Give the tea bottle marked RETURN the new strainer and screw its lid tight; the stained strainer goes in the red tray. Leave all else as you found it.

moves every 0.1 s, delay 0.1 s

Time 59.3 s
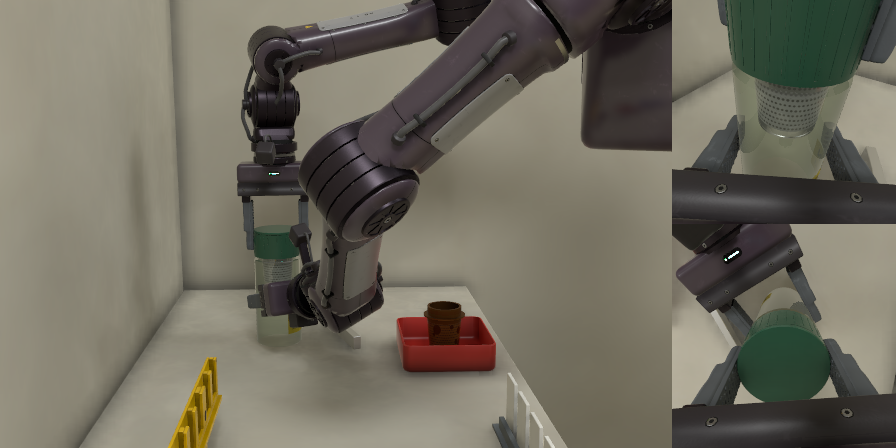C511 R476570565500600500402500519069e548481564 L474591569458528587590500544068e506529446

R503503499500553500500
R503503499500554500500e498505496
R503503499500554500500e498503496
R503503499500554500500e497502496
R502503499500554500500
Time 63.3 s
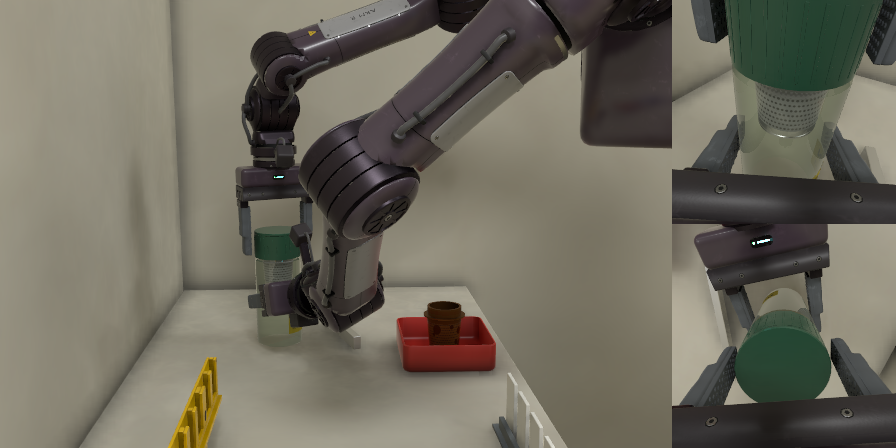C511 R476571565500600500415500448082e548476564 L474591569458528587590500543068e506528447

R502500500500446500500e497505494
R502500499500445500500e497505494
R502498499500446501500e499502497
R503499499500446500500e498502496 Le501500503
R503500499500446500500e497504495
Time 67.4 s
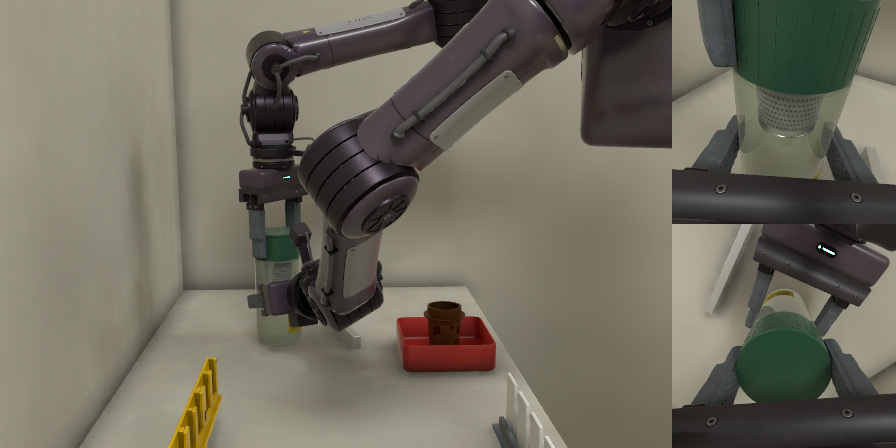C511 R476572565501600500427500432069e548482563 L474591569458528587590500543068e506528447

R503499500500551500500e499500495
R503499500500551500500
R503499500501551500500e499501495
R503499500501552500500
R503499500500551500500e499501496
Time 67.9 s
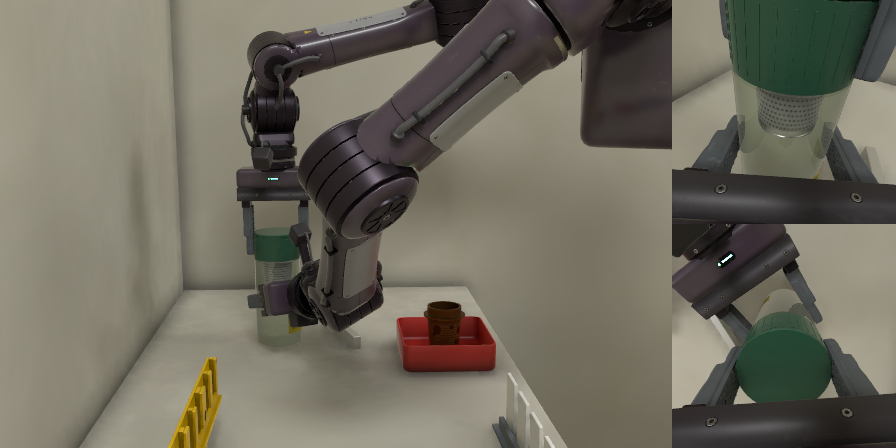C511 R476572565501600500403501523069e548483564 L474591569458528587590499543068e506528447

R503499500500551501500
R503499499501551500500e499501496
R503499499500552500500 Le502500503
R503499499500551500500
R503499499500551500500e498503494
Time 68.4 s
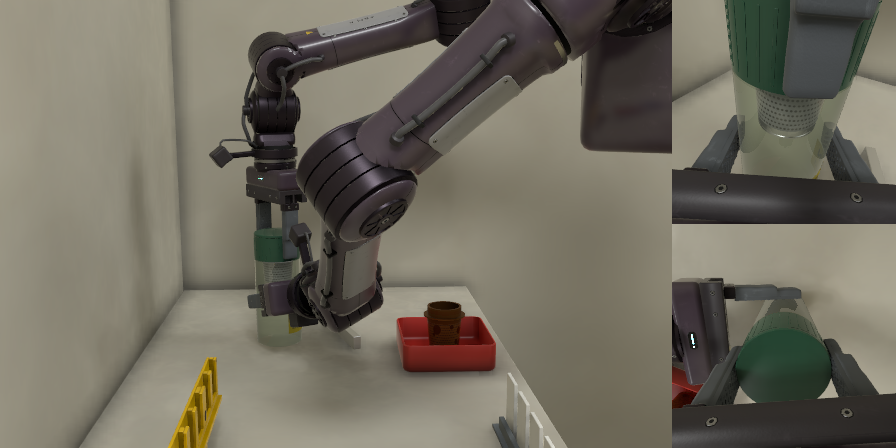C511 R476572565500600500465500594069e548483564 L474591569458528587590500543068e506528447

R503500499500551500500
R503499499500551500500e499501495
R502499499500551500500
R502499499500547500500
R503499499500541501500
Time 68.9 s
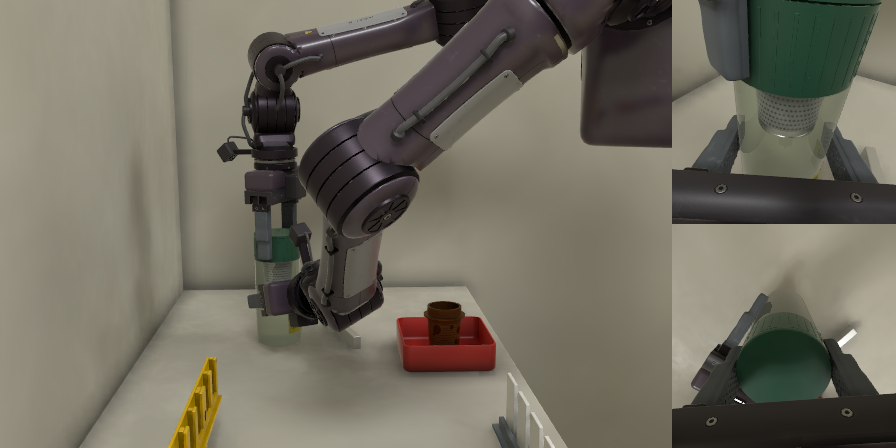C511 R476572565501600500557500582069e548484563 L474591569458528587590499543068e506528446

R503499499500534501500
R502499500500529501500
R502498499500524500500
R501499499500520501500
R501499499500513501500
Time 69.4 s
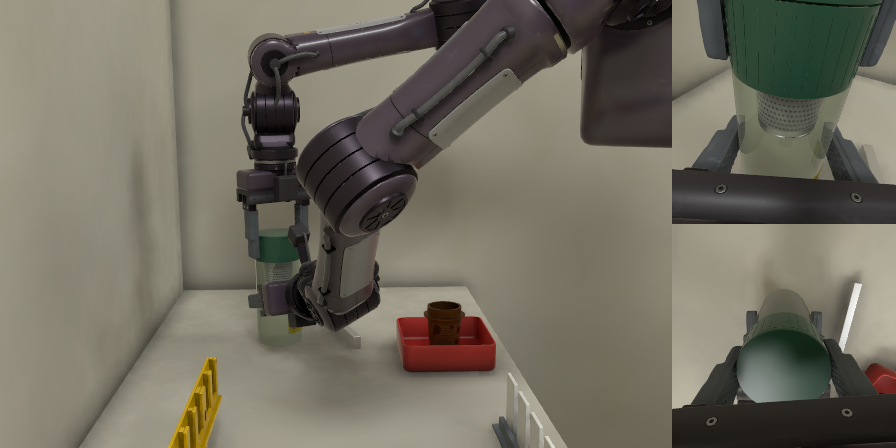C511 R477573565501600500590499544069e548486563 L475591569461528588591500541069e505528446

hold
hold
R502499501500505501521 L500499500500494501532
hold
hold
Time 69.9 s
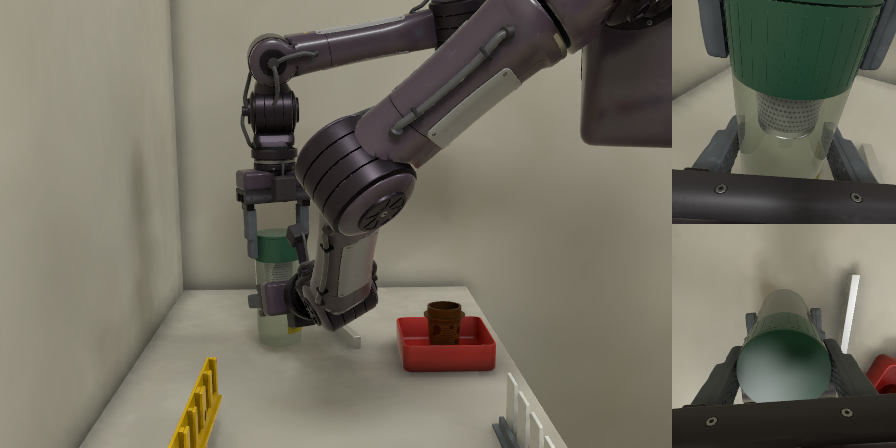C511 R477573565501600500591499541069e548486564 L475591569462528588592500540068e505527446

L500499499
hold
R503499498
hold
hold
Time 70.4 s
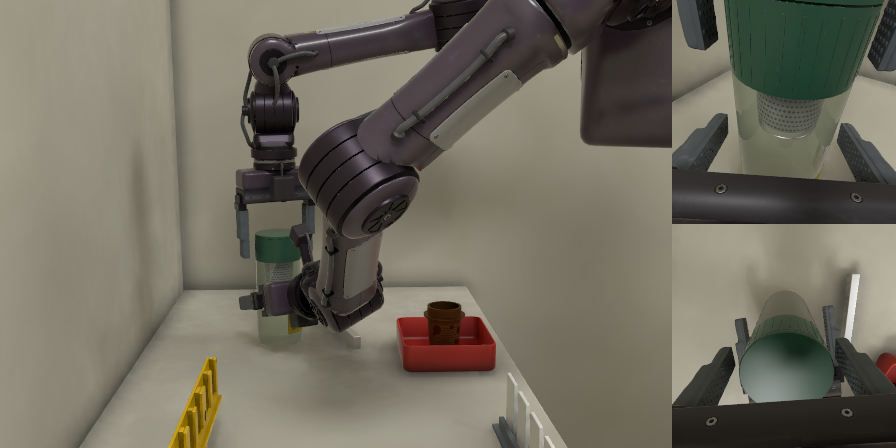C511 R476572565500600500593500537090e548486564 L475591569458527587590500544100e506528447

R503498500 L501498498
R503489500 L504496493
R504478500e501485504 L508493485
R507466501501499502500 L513489475499500500500
R511460502502496504500 L516485468498501499500
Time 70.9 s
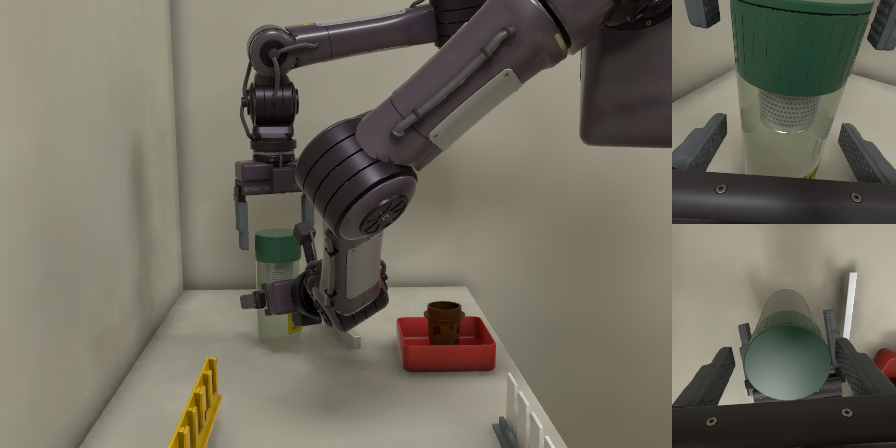C511 R476568565500600500593500537090e549483565 L476590566457527586590500544100e505528443

R518470505502492507500 L517481467495501498500
R523485508504490510500e533503548 L516478470492500496500
R525490511505489513500e539510547 L513478476488500494500
R524491511504488513500 L510479482486500493500
R524491509504488512500 L509481485486500493500
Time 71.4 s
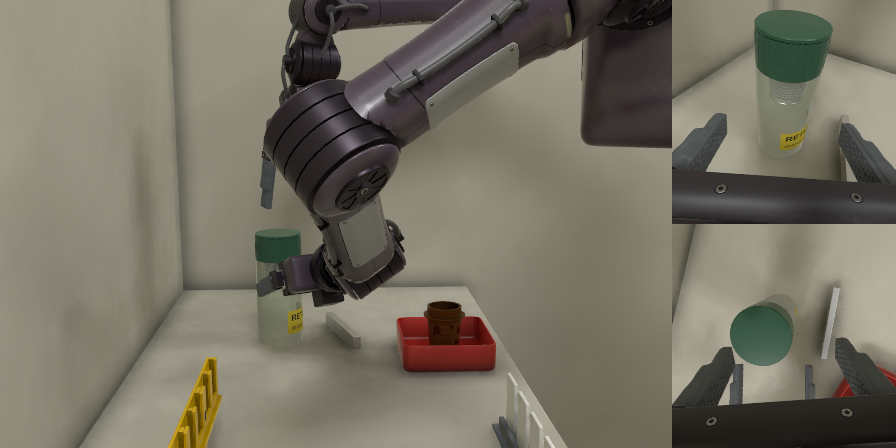C511 R486554569481598506584513552090e570479594 L485579548460544581590500544100e498514422

R523492507505488511500 L508482485487500494500
R518493505504491509500 L506485488490501496500
R513495503502494506500 L504490492493500497500
R506497501501497503500 L501495496496500498500
R502499500500499501500
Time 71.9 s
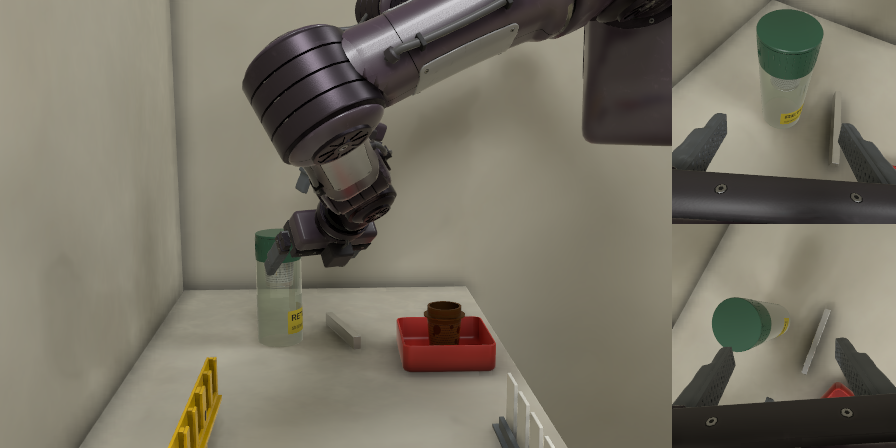C511 R496550573464593508571522567090e585479603 L488571542465561571590500544100e495508418

hold
hold
hold
hold
R501499499
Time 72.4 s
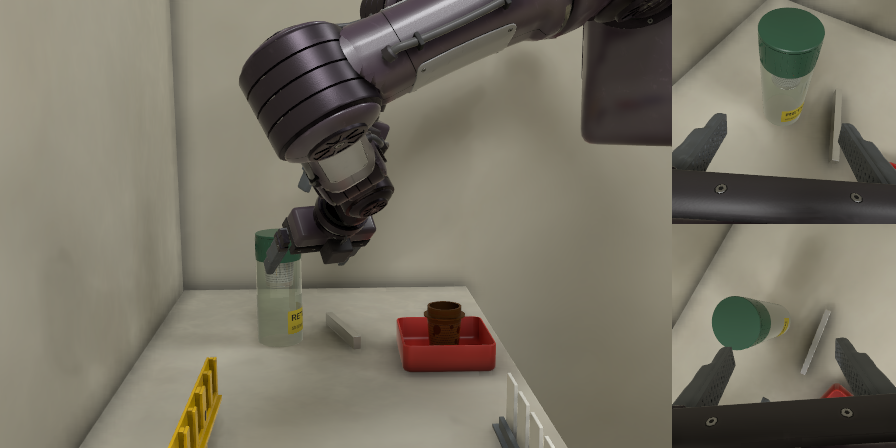C511 R496551573463593507571523567090e585479604 L488571542466562571590500544100e495507418

R500499499 L501499499
hold
hold
hold
hold
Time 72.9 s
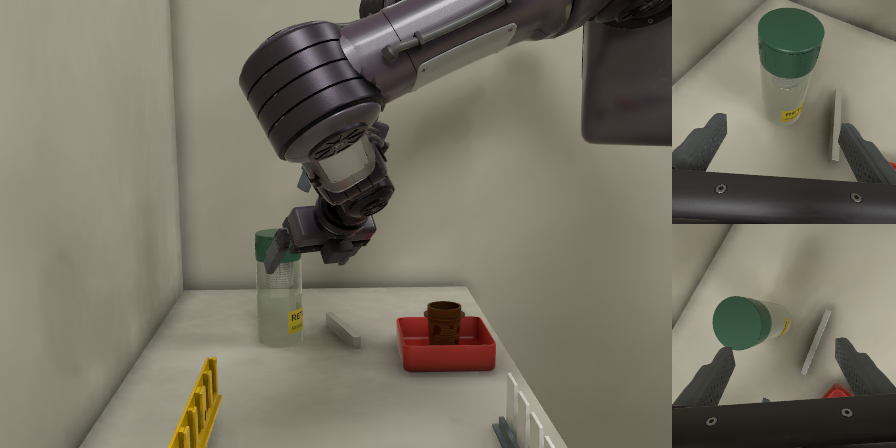C511 R496550573463593507571523567090e585479603 L488571542466562571590500544100e495507418

hold
hold
hold
hold
hold
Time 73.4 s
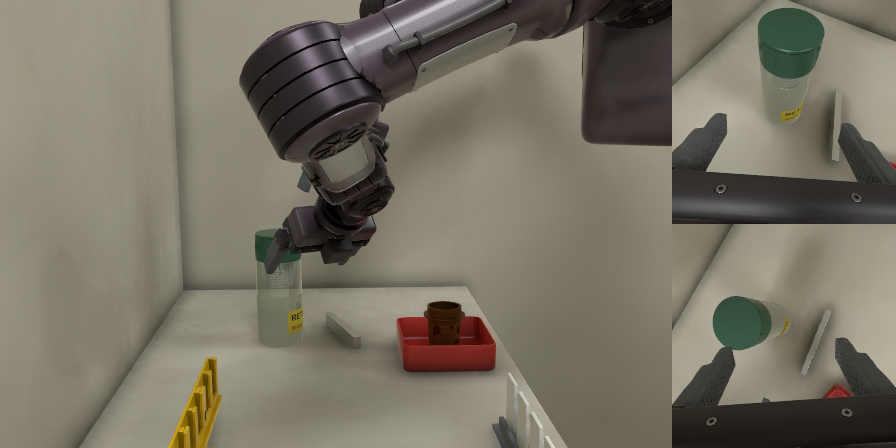C511 R496550573463593507571523567090e585479603 L488571542466562571590500544100e495507418

done
